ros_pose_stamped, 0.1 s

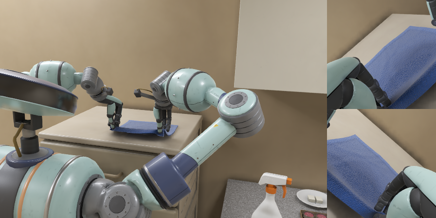R 531 -167 1269, 3 0 -100, 98 20 3, 2, tips 16 41 122, 20 58 125, 4 57 124, -12 54 121. L 534 15 1269, 5 -2 -100, -97 22 -5, 0, tips 15 -37 124, 22 -51 126, 4 -51 124, -12 -47 122. Camera -503 -471 1617, 93 27 -24, 28 -96 2
right_pose: {position: {x: 0.5312, y: -0.1666, z: 1.2693}, orientation: {x: 0.631, y: 0.775, z: 0.012, w: 0.013}}
right_gripper: {position: 0.0016}
right_thumb: {thumb_x: 0.0160, thumb_y: 0.0409, thumb_z: 0.1220}
right_index: {index_x: 0.0204, index_y: 0.0578, index_z: 0.1247}
right_middle: {middle_x: 0.0038, middle_y: 0.0574, middle_z: 0.1240}
right_ring: {ring_x: -0.0122, ring_y: 0.0539, ring_z: 0.1214}
left_pose: {position: {x: 0.5342, y: 0.0150, z: 1.2688}, orientation: {x: -0.625, y: 0.781, z: -0.020, w: 0.013}}
left_gripper: {position: 0.0000}
left_thumb: {thumb_x: 0.0154, thumb_y: -0.0367, thumb_z: 0.1244}
left_index: {index_x: 0.0218, index_y: -0.0508, index_z: 0.1258}
left_middle: {middle_x: 0.0036, middle_y: -0.0507, middle_z: 0.1243}
left_ring: {ring_x: -0.0124, ring_y: -0.0468, ring_z: 0.1219}

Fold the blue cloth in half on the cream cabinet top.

right_pose: {position: {x: 0.5405, y: -0.1671, z: 1.2745}, orientation: {x: 0.631, y: 0.775, z: 0.017, w: 0.015}}
right_gripper: {position: 0.0000}
right_thumb: {thumb_x: 0.0172, thumb_y: 0.0509, thumb_z: 0.1180}
right_index: {index_x: 0.0207, index_y: 0.0501, index_z: 0.1222}
right_middle: {middle_x: 0.0039, middle_y: 0.0552, middle_z: 0.1231}
right_ring: {ring_x: -0.0123, ring_y: 0.0538, ring_z: 0.1214}
left_pose: {position: {x: 0.5437, y: 0.0146, z: 1.2740}, orientation: {x: -0.624, y: 0.780, z: -0.027, w: 0.017}}
left_thumb: {thumb_x: 0.0165, thumb_y: -0.0549, thumb_z: 0.1176}
left_index: {index_x: 0.0198, index_y: -0.0379, index_z: 0.1208}
left_middle: {middle_x: 0.0040, middle_y: -0.0486, middle_z: 0.1235}
left_ring: {ring_x: -0.0124, ring_y: -0.0467, ring_z: 0.1219}
